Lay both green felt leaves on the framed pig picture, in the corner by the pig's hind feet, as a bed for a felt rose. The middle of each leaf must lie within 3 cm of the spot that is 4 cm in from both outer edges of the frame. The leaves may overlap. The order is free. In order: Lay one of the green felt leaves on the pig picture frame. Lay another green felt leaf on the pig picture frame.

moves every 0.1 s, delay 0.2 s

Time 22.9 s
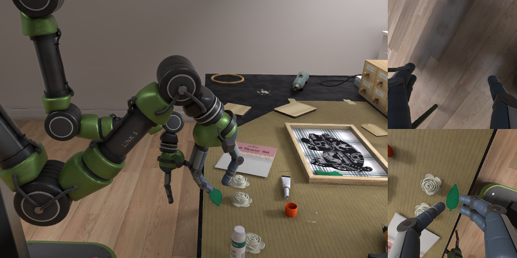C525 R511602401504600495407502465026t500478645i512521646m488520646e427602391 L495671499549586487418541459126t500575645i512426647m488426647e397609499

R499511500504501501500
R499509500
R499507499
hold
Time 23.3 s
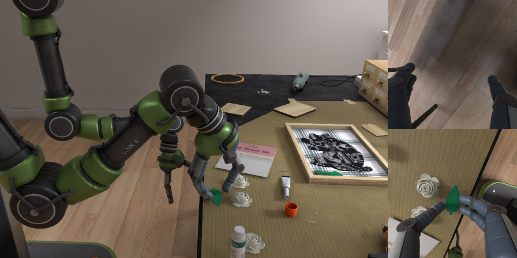C525 R511606401502600500406501466026t500478645i512521646m488521646e425603390 L495671499549586487418541459126t500575645i512426647m488426647e397609499

R499504500
Rm500501501
Ri500501501
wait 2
R498504499t500504500i500497501m500497501
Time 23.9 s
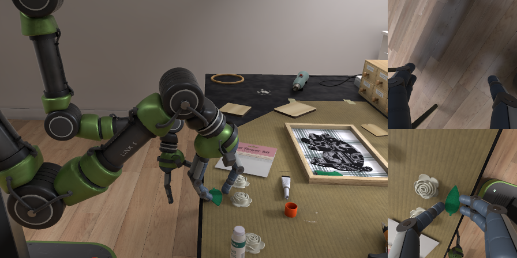C525 R511607401502600501406502466026t500478645i512521646m488520646e425603390 L495671499550586487418541459126t500575645i512426647m488426647e397609499

R497504499500500500500
R496504498t500504500i500496500m500496500
R496504498t500504500i500496500m500496500
R496504498t500504500i500496500m500496500
R495504498t500504500
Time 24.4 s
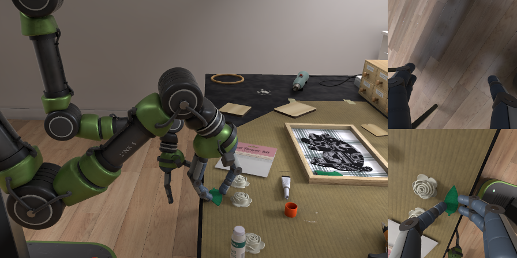C525 R511607401501600500406501466019t500482645i512518646m488517646e424603390 L495671499550586487418541459126t500575645i512426647m488426647e397609499

R495504498t500504500i500496500m500496500
R494504498t500505500
R494504498i500496501m500496501
R494504498t500505500i500496501m500496501
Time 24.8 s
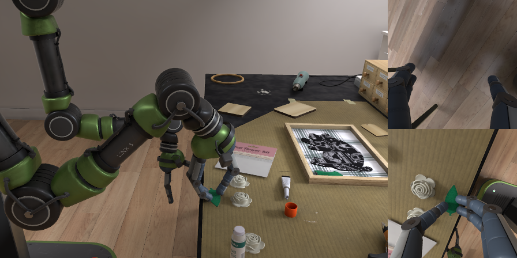C525 R510607401502600501406502466012t500485645i512514646m488514646e423603390 L495671499550586487418541459126t500575645i512426647m488426647e397609499

Rt500505500i500496500m500496500
Rt500505500i500496500m500496500
Rt500505500i500495500m500495500
Rt500506500
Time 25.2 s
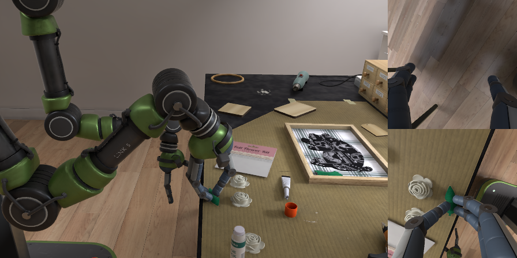C525 R509607400502600501406503466004t500488646i512509646m488509646e422604390 L495671499550586487418541459126t500575645i512426647m488426647e397609499

Rt500506500i500495500m500494500
R498505499t500501499i500495500m500494499
Ri500494500m500496499
Rt500506497i500497498m500495498
Rt500510497i500496498m500494498
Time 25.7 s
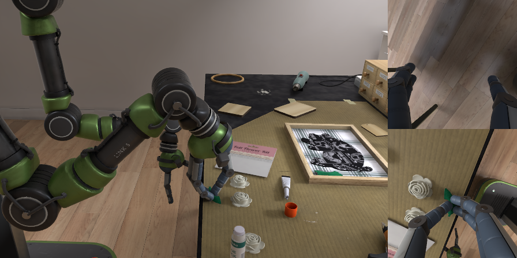C525 R508607400502600501406502466000t500491646i512504647m488507648e422604390 L495671499550586487418541459126t500575645i512426647m488426647e397609499

R499502500
R499498500i500496498m500494498
R499493500498500500500
R499488500496499499500
R498483501495499498500
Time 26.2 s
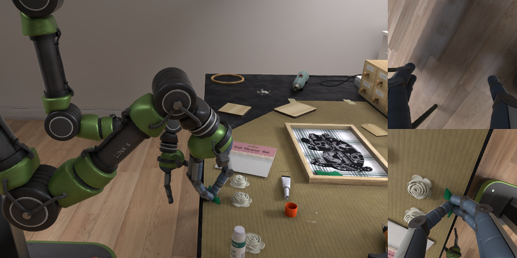C525 R508606400502600501406502466000t500493646i512505647m488507648e422604390 L495671499549586487418541459126t500575645i512426647m488426647e397609499

R498482501494499498500
R499486501
R499492500
hold
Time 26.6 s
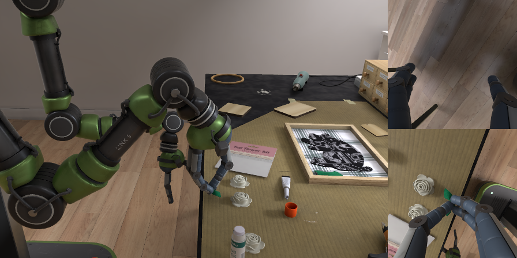C525 R508602400503600495406501465000t500493646i512506647m488507648e424603391 L495671499549586487418541459126t500575645i512426647m488426647e397609499

hold
hold
R507492503498497499500
R517484507495493498500
R532478514491488497500
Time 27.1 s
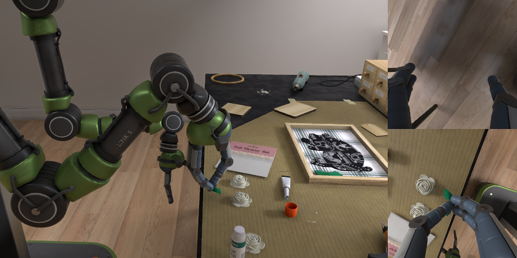C525 R508601400503600494406501465000t500493646i512506647m488507648e426602391 L495671499549586487418541459126t500575645i512426647m488426647e397609499

R544477519488484496500
R553479523486482495500
R557483524485480495500
R560487525484480495500
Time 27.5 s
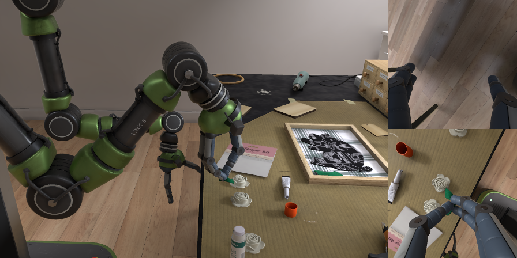C525 R516595403507599487411500455000t500493646i512506647m488507647e434598394 L495671499549586487418541459126t500575645i512426647m488426647e397609499

R561490526484480495500
R562494526484480494500
R562497526485479494500
R562500525485479494500
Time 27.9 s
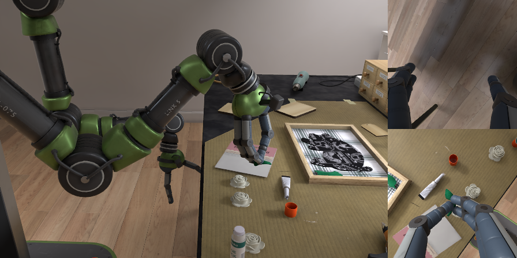C525 R536591411515595472422494437000t500493646i512506647m488506647e447589400 L495671499549586487418541459126t500575645i512426647m488426647e397609499

R561504525485479494500
R559510524485479494500
R554516523485480494500
R543523518487482495500
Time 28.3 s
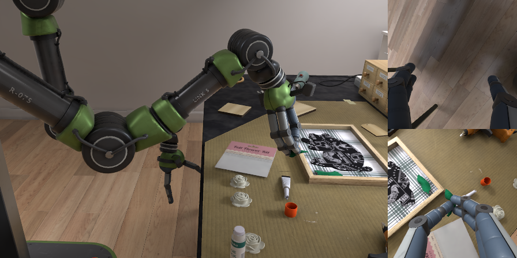C525 R556590418528588461438486423000t500493646i512506647m488506647e457580406 L495671499549586487418541459126t500575645i512426647m488426647e397609499

R531528513490486496500
R517528507494491497500
R507524503
R502515501
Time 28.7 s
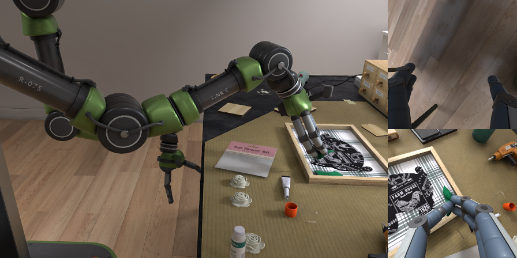C525 R572596425540580455453476415000t500493646i512506647m488506647e462572410 L495671499549586487418541459126t500575645i512426647m488426647e397609498

R500508500
hold
hold
hold
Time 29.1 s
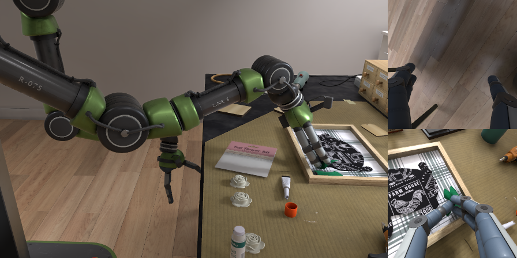C525 R574602426543578455456474414000t500493646i512506647m488506647e462572410 L495671499549586487418541459126t500575645i512426647m488426647e397609498

hold
Rt500505498i500496498m500496498
Rt500497499i500503499m500503499
Rt500489499i500511499m500511499
Rt500486500i500513500m500513500
Ri500511500
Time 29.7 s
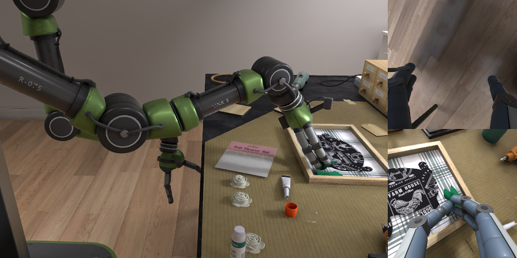C525 R575603426543578455456474414000t500493645i512506647m488507647e462572410 L495671499549586487418541459126t500575645i512426647m488426647e397609498

hold
Rm500502500
hold
R497493499
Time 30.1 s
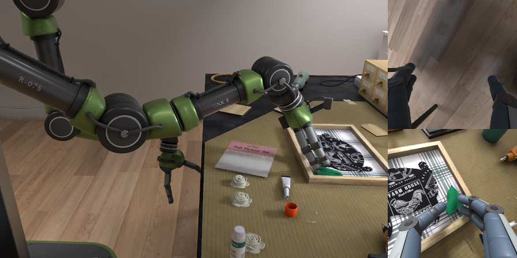C525 R574603426543578455456474414022t500480645i512518646m488519647e462572410 L495671499549586487418541459126t500575645i512426647m488426647e397609498

R494481498
R485468497
R473457494
R462455492
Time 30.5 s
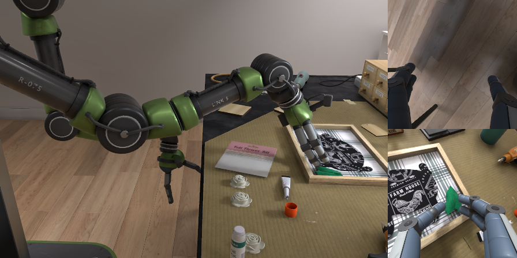C525 R574600426543578455456474414023t500479646i512519646m488519647e462572410 L495671499549586487418541459126t500575645i512426647m488426647e397609498

R456459490
R456468490
R461476491
R471484493
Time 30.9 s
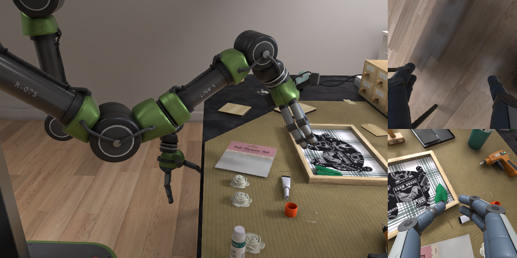C525 R562586424544578455457475414023t500479646i512519646m488519647e458577410 L495671499549586487418541459126t500575645i512426647m488426647e397609498

R483492495
R492496497
hold
hold
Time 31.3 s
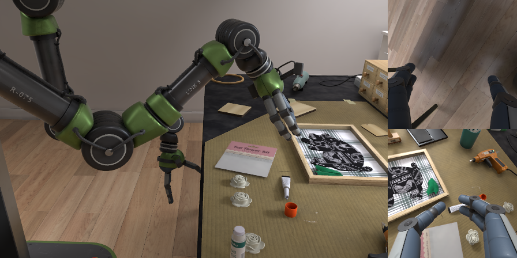C525 R554582422544578455456475414023t500479646i512519646m488519647e454582409 L495671499549586487418541459126t500575645i512426647m488426647e397609499

hold
hold
hold
hold
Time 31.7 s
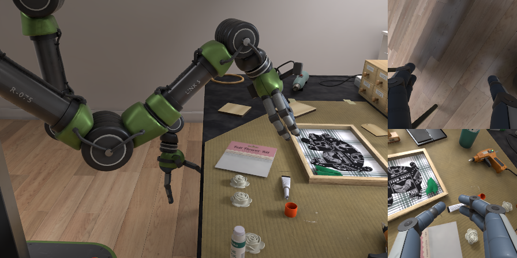C525 R553582421543578455456474414023t500479646i512519646m488519647e454582409 L495671499549586487418541459126t500575645i512426647m488426647e397609499

hold
hold
hold
hold
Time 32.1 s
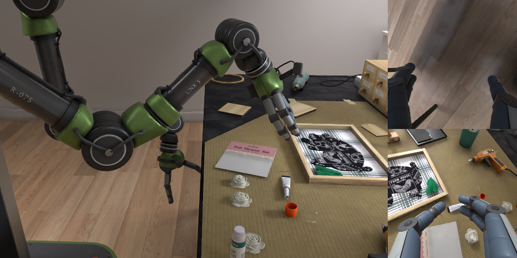C525 R553582421543578455456474414023t500479646i512519646m488519647e454582409 L495671499549586487418541459126t500575645i512426647m488426647e397609499

done
